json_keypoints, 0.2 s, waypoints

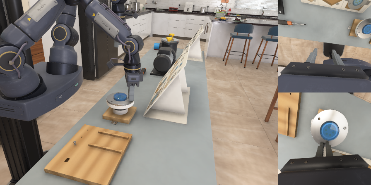R 478 -26 99, 0 0 -100, -35 94 0, 7. L 339 237 262, 0 0 -100, 0 -100 0, 50. Base. Camera 649 -769 486, -16 89 -43, 98 20 5
{"right": {"points": [478.0, -26.3, 218.7, 482.4, -39.0, 98.7, 472.9, -13.5, 98.7]}, "left": {"points": [338.9, 237.2, 382.0, 338.7, 202.1, 262.1, 338.8, 271.8, 261.9]}, "base": [0.0, 0.0, 0.000]}

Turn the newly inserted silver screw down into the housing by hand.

{"right": {"points": [478.1, -26.5, 218.1, 485.1, -46.3, 98.1, 470.4, -6.7, 98.1]}, "left": {"points": [339.1, 237.0, 382.0, 338.8, 201.9, 262.1, 339.0, 271.6, 261.9]}, "base": [0.0, 0.1, 0.000]}
